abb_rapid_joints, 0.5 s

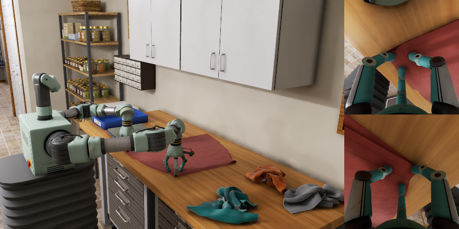R joints 95 28 -101 74 -114 99 14, 599 -193 17, 0 0 -100, -100 0 0, 50, tips 0 -33 147, 28 17 146, -29 17 146. L joints 84 40 -82 96 -133 115 17, 525 221 15, 0 0 -100, 100 1 0, 33, tips 0 27 146, 20 -12 145, -20 -12 145. Torso joints 389. Base. Camera -254 -1470 765, 52 81 -28, 84 -54 1
T_ROB_R: MoveAbsJ [95.2,28.4,-101.4,73.5,-113.7,98.9,13.8], vmax, fine, tool0;
T_ROB_R: g_MoveTo 49.9;
T_ROB_R: Set_thumb [0.0,-32.9,146.6];
T_ROB_R: Set_index [28.4,16.5,146.4];
T_ROB_R: Set_middle [-28.5,16.8,146.4];
T_ROB_L: MoveAbsJ [83.9,40.4,-82.2,95.8,-132.9,115.5,16.9], vmax, fine, tool0;
T_ROB_L: g_MoveTo 33.2;
T_ROB_L: Set_thumb [0.0,26.8,145.7];
T_ROB_L: Set_index [20.5,-11.9,145.2];
T_ROB_L: Set_middle [-20.2,-11.5,145.1];
Set_torso [388.8];
Set_base [0.0,0.0,0.0];

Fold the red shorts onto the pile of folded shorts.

T_ROB_R: MoveAbsJ [94.8,28.5,-101.4,73.4,-113.6,98.7,13.7], vmax, fine, tool0;
T_ROB_R: g_MoveTo 34.2;
T_ROB_R: Set_thumb [0.0,-24.0,146.9];
T_ROB_R: Set_index [22.3,12.9,146.7];
T_ROB_R: Set_middle [-21.7,12.7,146.4];
T_ROB_L: MoveAbsJ [83.6,40.3,-82.4,95.4,-132.8,115.3,16.8], vmax, fine, tool0;
T_ROB_L: g_MoveTo 4.4;
T_ROB_L: Set_thumb [0.0,-2.3,132.1];
T_ROB_L: Set_index [-11.7,7.1,124.8];
T_ROB_L: Set_middle [12.0,6.6,126.0];
Set_base [-0.1,0.0,0.0];
